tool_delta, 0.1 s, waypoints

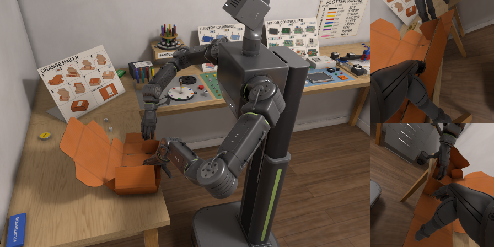R -146 867 1142, -1 100 0, -8 0 -100, 81, tips 13 -11 103, 18 89 104, 3 90 105, -10 91 102, -23 87 86. L -103 905 932, 8 99 -7, 81 -11 -58, 81, tips 13 22 97, 17 -101 97, 3 -101 98, -10 -101 96, -23 -97 78. Base. Camera 1769, 0 57 82, 100 -1 0

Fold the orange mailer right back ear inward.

R418459510492484500500t500500500i501500500m499500500r500500500l500502499 L501503509496501501500t499499500i501500500m503514505r500501500l500500499 B500500500
